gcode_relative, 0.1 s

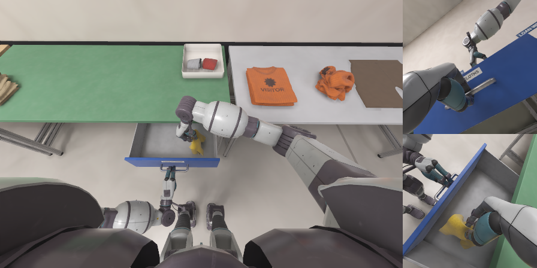R 457 45 789, 0 -53 -85, 1 85 -53, 0, tips 24 50 152, 33 71 154, 6 69 153. L 300 171 676, 93 -1 -37, -37 0 -93, 0, tips 21 -50 152, 26 -63 154, 7 -56 151. Base. Head 0 63. Camera 111 0 1514, 45 0 -89, 0 -100 0

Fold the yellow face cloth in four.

T1 G91 G1 X0.0 Y-2.5 Z-0.8 A3.3 B0.0 C0.0 S0.0
